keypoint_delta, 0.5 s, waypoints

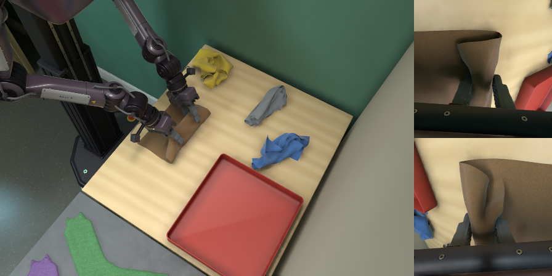R -83 1130 616, 58 80 -16, -69 58 43, 31. L -27 1130 706, 39 80 -45, 69 -58 -44, 30. Base. Camera 1957, 2 88 48, 100 -2 0

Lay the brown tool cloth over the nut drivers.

R482515512519467486535475477 L481515511521468488536475478 B500500500
